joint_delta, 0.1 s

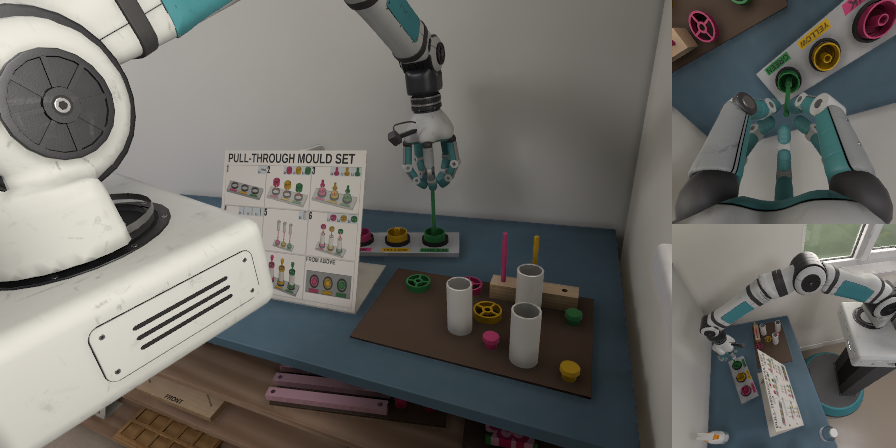R joints -10 62 62 -4 58 -16, 740 105 161, 0 -6 -100, 88 47 -3, 25, tips 0 -20 147, 19 -6 146, 12 17 147, -12 17 146, -19 -6 147. Torso joints 684. Base. Camera -2 -375 495, 61 67 -42, 68 -72 -13

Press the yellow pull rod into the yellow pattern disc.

R511461533500505484501t500500500i499500500m500500500r500500500l499500501
